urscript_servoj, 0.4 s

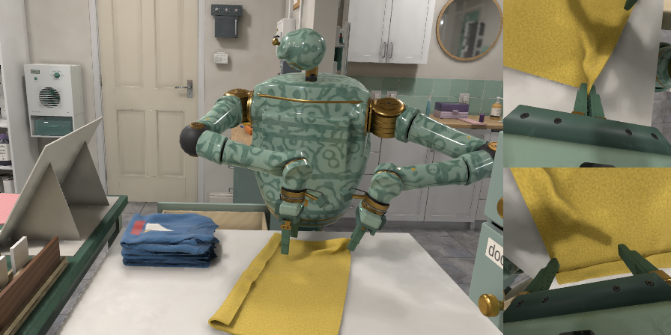R joints 90 8 -100 103 106 -99 36, 387 27 836, 2 -1 -100, 100 2 2, 110. L joints 71 67 -86 134 95 -74 5, 341 191 834, -1 -35 -94, -99 -15 6, 3. Torso joints 277. Base. Camera 1472 258 1346, -92 -29 -26, -31 95 3
servoj([1.5678, 0.1365, -1.7474, 1.7989, 1.8581, -1.7193, 0.6316]) # right
rq_move(0) # right
servoj([1.2359, 1.1691, -1.5046, 2.3368, 1.6558, -1.2862, 0.0911]) # left
rq_move(248) # left
set_torso([0.277])
set_base([0.000, 0.000, 0.0000])

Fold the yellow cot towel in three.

servoj([1.5217, 0.1713, -1.7650, 1.8051, 1.7931, -1.6906, 0.6028]) # right
servoj([1.2362, 1.1681, -1.5047, 2.3356, 1.6582, -1.2867, 0.0907]) # left
rq_move(255) # left
set_base([0.000, 0.000, -0.0001])
